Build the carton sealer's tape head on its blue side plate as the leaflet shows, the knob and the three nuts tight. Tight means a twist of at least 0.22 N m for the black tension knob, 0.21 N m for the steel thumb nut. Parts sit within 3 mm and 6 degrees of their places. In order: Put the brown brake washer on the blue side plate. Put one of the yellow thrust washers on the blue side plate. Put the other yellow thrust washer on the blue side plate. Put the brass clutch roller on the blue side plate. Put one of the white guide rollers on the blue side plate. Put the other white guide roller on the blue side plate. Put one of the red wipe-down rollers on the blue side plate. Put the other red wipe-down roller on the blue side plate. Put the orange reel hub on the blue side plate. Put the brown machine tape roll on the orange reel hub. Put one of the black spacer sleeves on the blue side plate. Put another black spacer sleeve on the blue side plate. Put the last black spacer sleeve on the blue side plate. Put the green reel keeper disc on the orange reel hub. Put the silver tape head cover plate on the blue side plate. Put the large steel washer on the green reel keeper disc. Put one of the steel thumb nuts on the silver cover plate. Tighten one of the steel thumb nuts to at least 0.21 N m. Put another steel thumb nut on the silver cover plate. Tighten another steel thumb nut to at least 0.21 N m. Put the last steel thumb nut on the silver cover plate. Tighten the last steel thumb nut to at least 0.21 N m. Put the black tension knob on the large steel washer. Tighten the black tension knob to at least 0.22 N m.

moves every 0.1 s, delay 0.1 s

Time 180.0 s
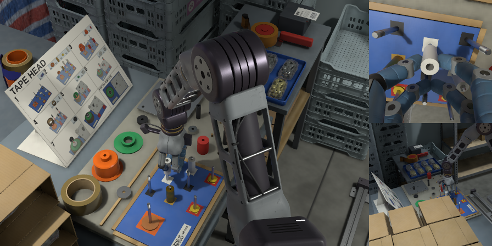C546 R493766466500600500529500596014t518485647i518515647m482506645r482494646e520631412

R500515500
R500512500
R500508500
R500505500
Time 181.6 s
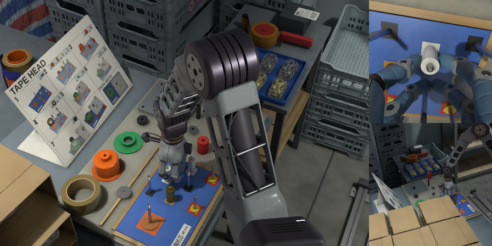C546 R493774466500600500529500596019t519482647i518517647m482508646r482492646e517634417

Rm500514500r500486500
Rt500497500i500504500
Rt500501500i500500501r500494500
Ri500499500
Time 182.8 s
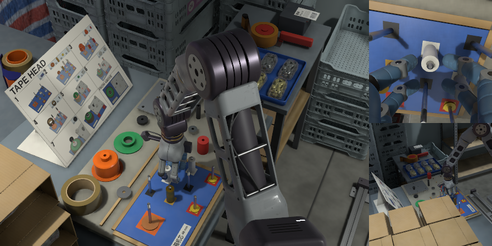C546 R493772466500600500529500596031t519477646i518523646m482522646r482477646e518633416

R507470510
R520474527
R531484543
R535494550
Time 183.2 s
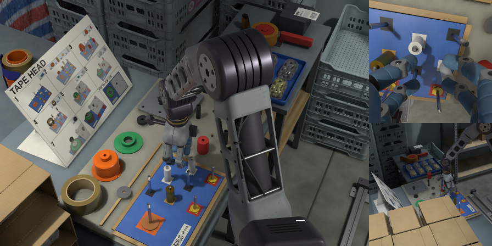C546 R498761473500600500529500596031t519477646i518523646m482522646r482477646e523630412

R534502549
R531507542
R524510533
R517513524
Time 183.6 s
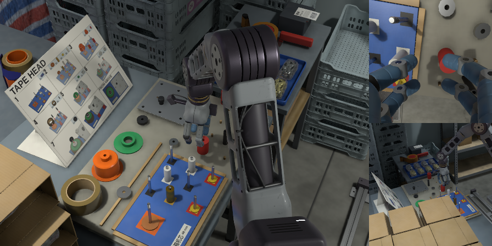C546 R512762492500600499529501596031t519477646i518523646m482522646r482477646e528635423

R510513515
R505510508
R502506503
R501503501
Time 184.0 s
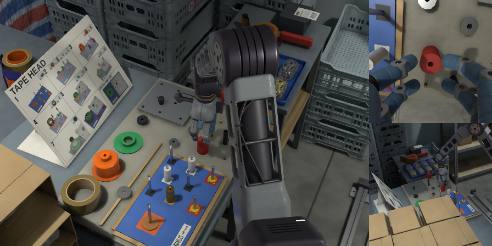C546 R515767498500600500529500596031t519477646i518523646m482522646r482477646e529639430

R500501500
hold
hold
R499505499
R499511499
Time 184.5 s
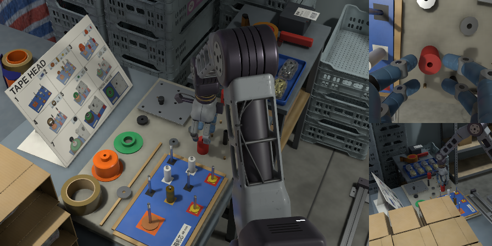C546 R516767498500600500529500596031t519477646i518523646m482522646r482477646e529639430

R499517499
R500519500
R500518500
R500514500
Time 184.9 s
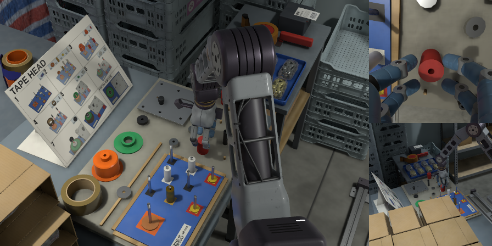C546 R515773497500600500529500596031t519477646i518523646m482522646r482477646e528642433

R500509500
R500506500
R500503500
hold
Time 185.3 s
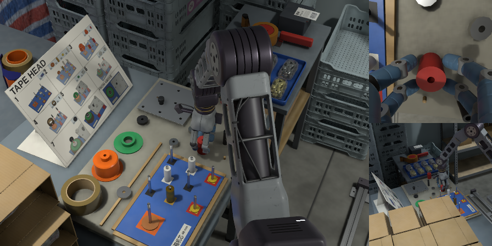C546 R515777497500600500529500596031t519477646i518523646m482522646r482477646e528644436

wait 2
Rt500503500i500497500m500498500r500502500
Rt500504500i500496500m500496500r500504500
Rt500504500
Rt500504500i500496500m500496500r500504500
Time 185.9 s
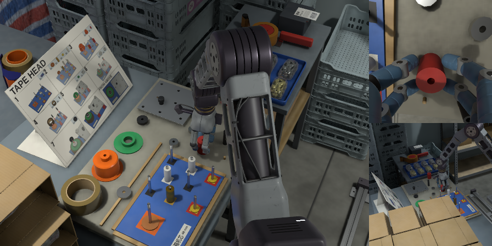C546 R515778497500600500529500596026t519479646i518521646m482521646r482479646e528644436

Rt500504500i500496500m500496500r500504500
Rt500504500i500496500m500496500r500504500
Rt500504500i500496500m500496500r500504500
Rt500504500i500496500m500496500r500504500
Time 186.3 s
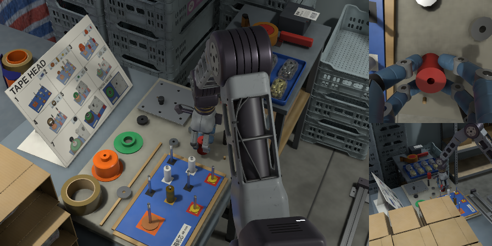C546 R515778497500600500529500596017t519484646i518517646m482517646r482483646e528644436

Rt500499500i500496500m500501500r500504500
Ri500501500r500501500
Rt500505498i500494498m500494498r500505498
Rt500510496i500488495m500487495r500511495
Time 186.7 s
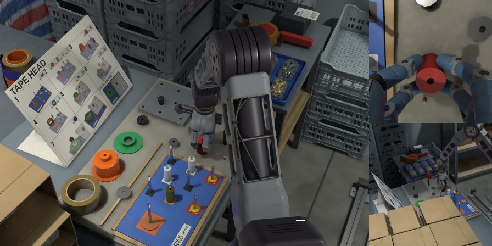C546 R515778497500600500529500596015t519484647i518515647m482516647r482486647e528644436

Rt500511496i500485494m500485494r500513494
Rm500487495
hold
hold
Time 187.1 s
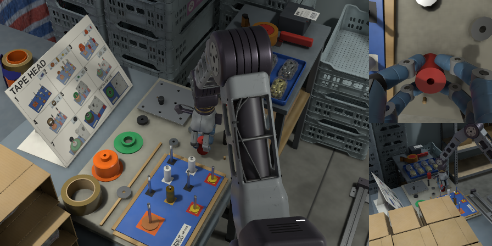C546 R515778497500600500529500596010t519487646i518513646m482513645r482488645e528644436

R500493500
R500485499
R499473495
R498465488
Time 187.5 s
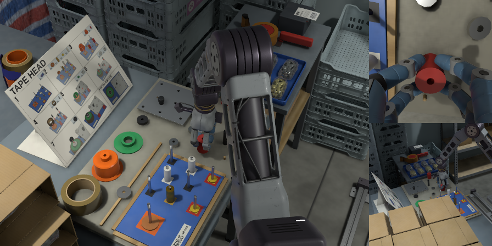C546 R515775497500600500529500596010t519487646i518513646m482513645r482488645e528643434

R496461471
R495464455
R493471443
R493480439t499510496i500486494m500487495r500513495
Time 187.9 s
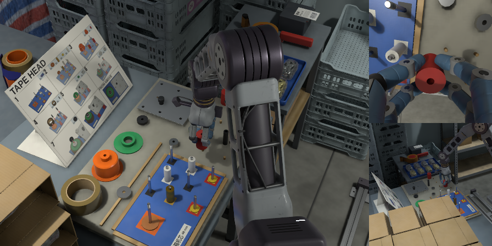C546 R514762489500600500529500596010t519487646i518513646m482513645r482488645e530632419

R492487436i500485493m500486494r500514494
R492493436
R493498442
R494502450
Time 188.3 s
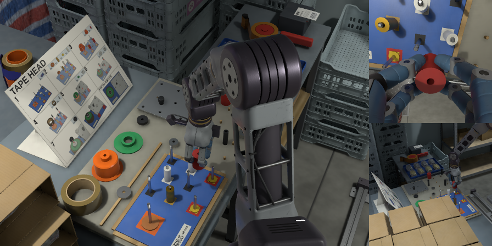C546 R510754461500600501529499596010t519487646i518513646m482513645r482488645e532623398

R496505462
R497507472
R498507483
R499506491
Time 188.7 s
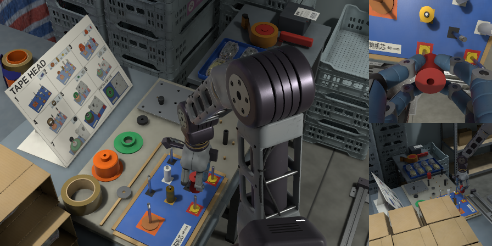C546 R509756444500600501529499596010t519487646i518513646m482513645r482488645e533621387

hold
hold
R500500500
hold
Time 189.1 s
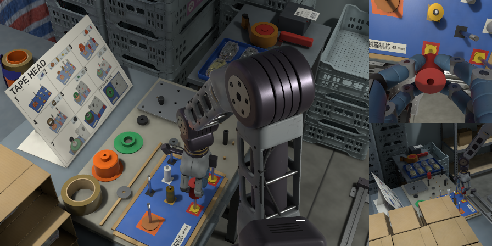C546 R508757441500600500529500596010t519487646i518513646m482513645r482488645e533621387

R500501500
R500502500
R500504500
R500505500
R500506501
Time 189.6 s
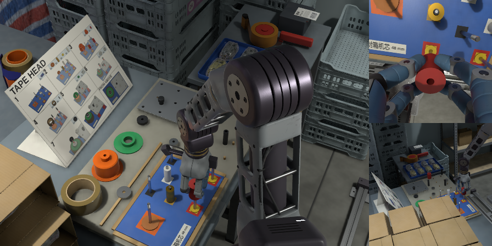C546 R508759441500600500529500596010t519487646i518513646m482513645r482488645e533621388

R500505501
R500505500
R500505500
R500505500
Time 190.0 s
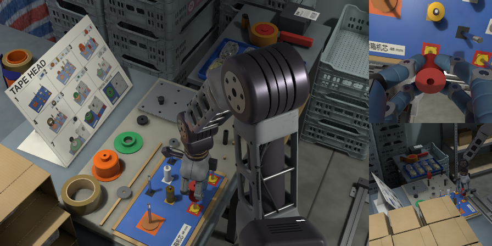C546 R508761442500600500529500596010t519487646i518513646m482513645r482488645e532621390

R500503500
hold
hold
R500505500
R500510500
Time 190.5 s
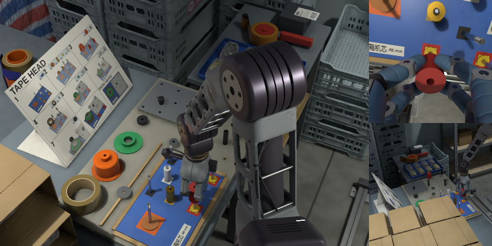C546 R508762442500600500529500596010t519487646i518513646m482513645r482488645e531622392

R500515500
R500517500i501486494r501513495
R500518500
R500516500
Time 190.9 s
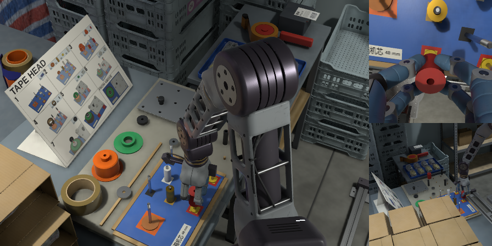C546 R508767442500600500529500596010t519487646i518513646m482513645r482488645e529624397

R500513500
R500511500
R500507500
R500505500
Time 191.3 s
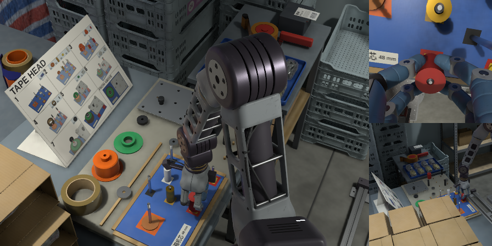C546 R508773442500600500529500596010t519487646i518513646m482513645r482488645e526626403

R500502500
hold
hold
Rt500505498i500493497m500493497r500507497
